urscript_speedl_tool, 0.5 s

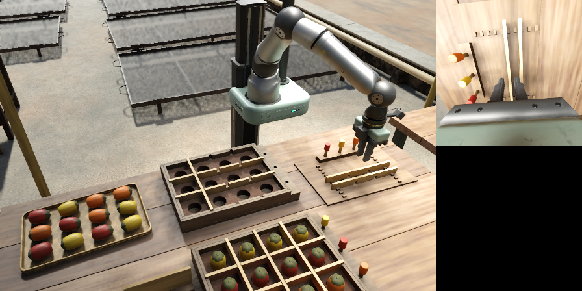R 470 709 908, 0 100 0, 32 0 -95, 21. Base. Camera 802, -1 59 81, 100 1 0

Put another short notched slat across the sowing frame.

speedl(in_tool([0.000, 0.000, 0.041, 0.00, 0.00, 0.00]), a=5)
rq_move(206)
set_base([0.000, 0.000, 0.000])
